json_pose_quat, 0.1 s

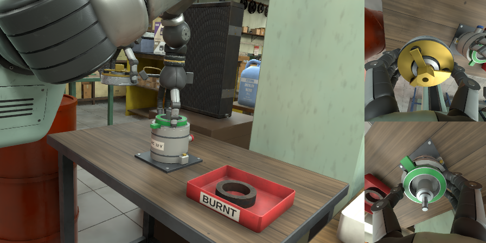R 508 -30 133, 0 1 -100, 59 81 0, 84, tips 0 -52 145, 23 43 147, 0 49 147, -23 45 147. L 483 178 229, 1 1 -100, 8 -100 -1, 105, tips 0 63 145, 23 -55 147, 0 -60 147, -23 -56 147. Base. Camera -112 -590 330, 75 62 -24, 65 -76 7
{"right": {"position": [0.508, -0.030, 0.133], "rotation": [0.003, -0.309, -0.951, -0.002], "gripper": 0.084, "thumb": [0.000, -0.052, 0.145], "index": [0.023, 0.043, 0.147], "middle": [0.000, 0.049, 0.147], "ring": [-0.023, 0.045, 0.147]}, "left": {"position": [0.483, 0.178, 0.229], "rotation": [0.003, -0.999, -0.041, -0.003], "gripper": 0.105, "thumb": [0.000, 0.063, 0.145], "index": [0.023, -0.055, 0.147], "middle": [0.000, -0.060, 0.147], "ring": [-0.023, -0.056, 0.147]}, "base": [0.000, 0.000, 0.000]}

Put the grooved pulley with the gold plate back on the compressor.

{"right": {"position": [0.507, -0.030, 0.131], "rotation": [0.005, -0.308, -0.951, 0.002], "gripper": 0.069, "thumb": [0.000, -0.030, 0.143], "index": [0.023, 0.032, 0.146], "middle": [0.000, 0.035, 0.146], "ring": [-0.023, 0.033, 0.146]}, "left": {"position": [0.483, 0.178, 0.232], "rotation": [0.003, -0.999, -0.041, -0.002], "gripper": 0.090, "thumb": [0.000, 0.024, 0.144], "index": [0.023, -0.035, 0.147], "middle": [0.000, -0.036, 0.148], "ring": [-0.023, -0.035, 0.147]}}
